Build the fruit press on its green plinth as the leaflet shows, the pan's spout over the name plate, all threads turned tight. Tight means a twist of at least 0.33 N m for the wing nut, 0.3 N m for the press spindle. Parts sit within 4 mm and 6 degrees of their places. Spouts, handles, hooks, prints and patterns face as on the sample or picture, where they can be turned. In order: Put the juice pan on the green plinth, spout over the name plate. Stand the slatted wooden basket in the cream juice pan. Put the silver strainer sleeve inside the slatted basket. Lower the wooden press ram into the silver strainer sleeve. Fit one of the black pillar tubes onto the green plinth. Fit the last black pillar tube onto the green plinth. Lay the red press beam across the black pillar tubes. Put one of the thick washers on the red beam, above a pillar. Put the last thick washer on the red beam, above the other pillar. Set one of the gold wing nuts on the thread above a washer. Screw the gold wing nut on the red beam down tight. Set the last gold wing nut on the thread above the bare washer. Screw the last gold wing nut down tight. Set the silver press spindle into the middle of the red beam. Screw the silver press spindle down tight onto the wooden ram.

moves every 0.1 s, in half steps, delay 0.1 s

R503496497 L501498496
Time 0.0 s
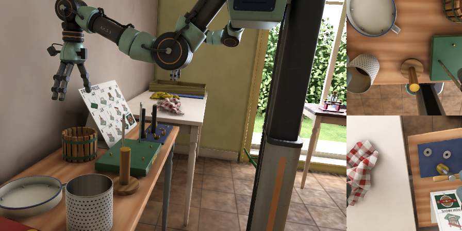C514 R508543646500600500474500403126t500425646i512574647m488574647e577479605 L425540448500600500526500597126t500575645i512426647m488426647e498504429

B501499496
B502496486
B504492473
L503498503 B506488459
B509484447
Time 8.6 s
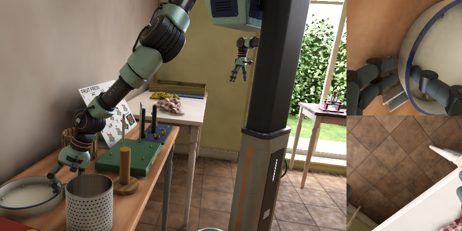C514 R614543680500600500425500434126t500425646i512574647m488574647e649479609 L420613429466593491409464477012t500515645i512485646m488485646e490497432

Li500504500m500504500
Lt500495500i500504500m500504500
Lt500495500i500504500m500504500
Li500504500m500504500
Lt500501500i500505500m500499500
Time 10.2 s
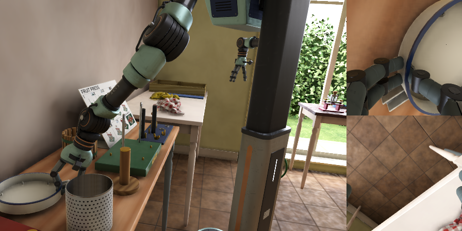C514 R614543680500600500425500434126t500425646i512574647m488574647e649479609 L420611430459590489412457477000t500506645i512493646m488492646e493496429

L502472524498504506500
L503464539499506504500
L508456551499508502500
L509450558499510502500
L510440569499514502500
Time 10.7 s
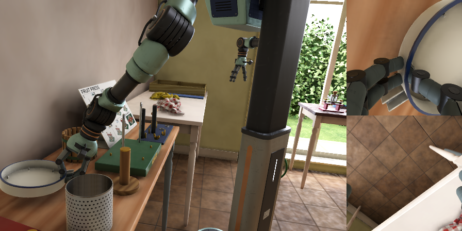C514 R614543680500600500425500434126t500425646i512574647m488574647e649479609 L421603438455589490413454481000t500506645i512493646m488492646e495491423

L514436577501516503500
L514432581501518503500
L515434579500520500500
L518440578500520500500
L520450577501520503500
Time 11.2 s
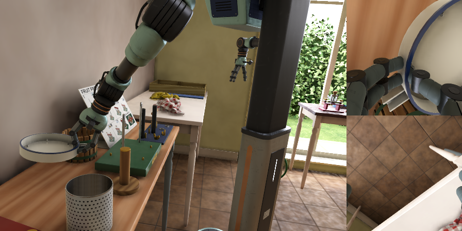C514 R614543680500600500425500434126t500425646i512574647m488574647e649479609 L424587458454589497411454495000t500506645i512493646m488492646e492483416

L523454582501522503500
L528452590499524502500
L534452592499526502500
L539454590502528501500
L545454583502526501500
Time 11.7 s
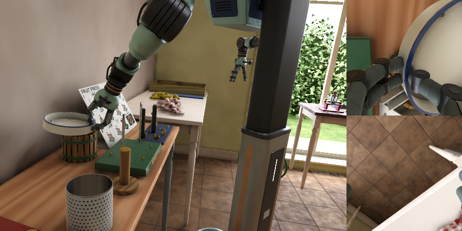C514 R614543680500600500425500434126t500425646i512574647m488574647e649479609 L431574481455589506412454514000t500506645i512493646m488492646e493484417

L549458572501524503500
L552466558501522503500
L552476545502518501500
L554488533500516500500
L555502523501516503500
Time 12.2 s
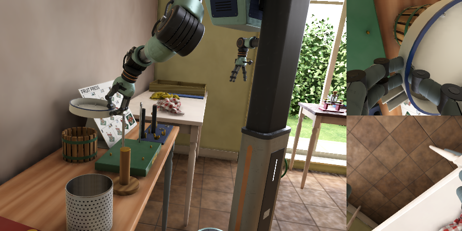C514 R614543680500600500425500434126t500425646i512574647m488574647e649479609 L444565500458589516417455532000t500506645i512493646m488492646e503492422

L559518514501516503500
L558532503502514501500
L560544493502514501500
L563554484502514501500
L564562473502514501500
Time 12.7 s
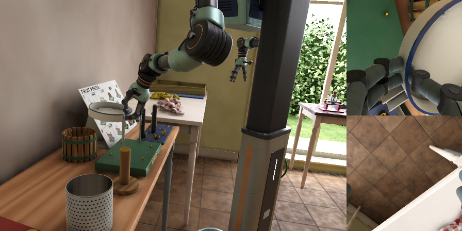C514 R614543680500600500425500434126t500425646i512574647m488574647e649479609 L459572504461589522422455543000t500506645i512493646m488492646e522498426

L564566467501514503500
L558568467501512503500
L549568468502510501500
L537560473500508500500
L527550476
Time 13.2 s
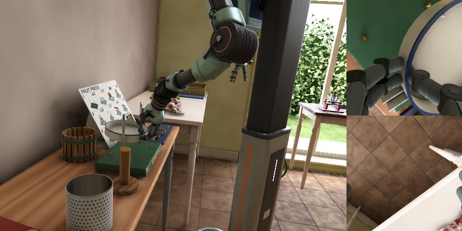C514 R615543680500600500425500434126t500425646i512574647m488574647e649479609 L475590496463589527428455552000t500506645i512493646m488492646e538496427

L519536481502504501500
L515524486
L507512492
L501502496
hold
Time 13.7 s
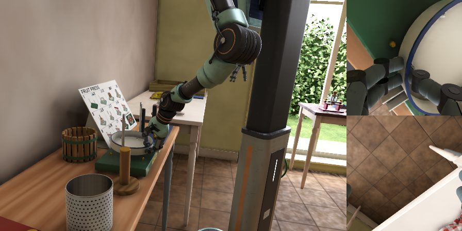C514 R614543680500600500425500434126t500425646i512574647m488574647e649479609 L480600492465589528429455555000t500506645i512493646m488492646e540497429

hold
L498496499497500497500
L498496499494500492500
L497496501495500490500
L498496499495502490500
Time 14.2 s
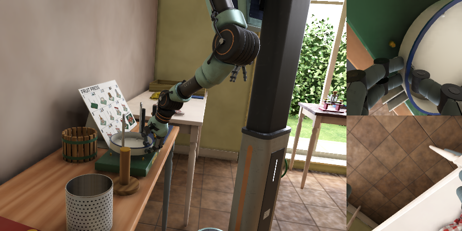C514 R614543680500600500425500434126t500425646i512574647m488574647e649479609 L480600493468591525428459556000t500506645i512493646m488492646e539497430

hold
L499498497500500500500
hold
hold
hold
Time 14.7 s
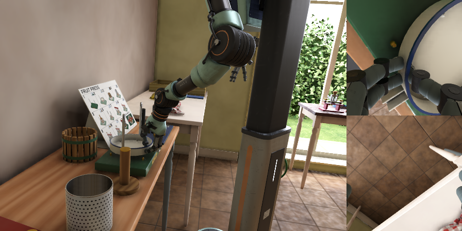C514 R614543680500600500425500434126t500425646i512574647m488574647e649479609 L480600493473593523426464557000t500506645i512493646m488492646e536498430

L501498498
L501500498
L501504498
L501506498
L501508496
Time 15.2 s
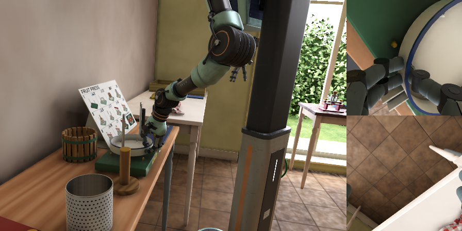C514 R614543680500600500425500434126t500425646i512574647m488574647e649479609 L480600493472593523426464557000t500506645i512493646m488492646e537499430

L501508498
L501506498
L501506498
L501508498
L499508497
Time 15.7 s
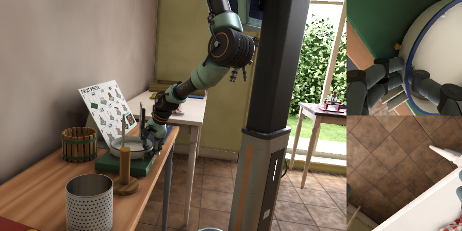C514 R614543680500600500425500434126t500425646i512574647m488574647e649479609 L480603493472593523426464557000t500506645i512493646m488492646e537500431

L499508497
L501506498
L501498496
hold
hold
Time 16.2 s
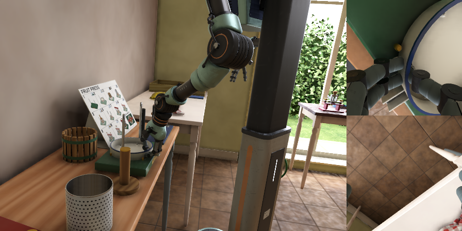C514 R615543680500600500425500434126t500425646i512574647m488574647e649479609 L480605493472593523426464557000t500506645i512493646m488492646e536500432

hold
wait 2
L501500498500500500500t500477486i500517492m500519491
Lt500492496i500506497m500507497
Lt500501500i500499500m500499500
Lt500502500i500498500m500498500
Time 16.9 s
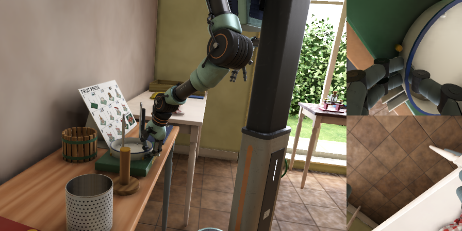C514 R615543680500600500425500434126t500425646i512574647m488574647e649479609 L480605493473594523426465557000t500507645i512493646m488492646e536500432

Lt500503500i500497500m500496500
Lt500503500i500496500m500495500
Lt500514499i500487500m500487500
Lt500521500i500480501m500480501
Lt500527500i500474501m500474501
Lt500528500i500471500m500472500
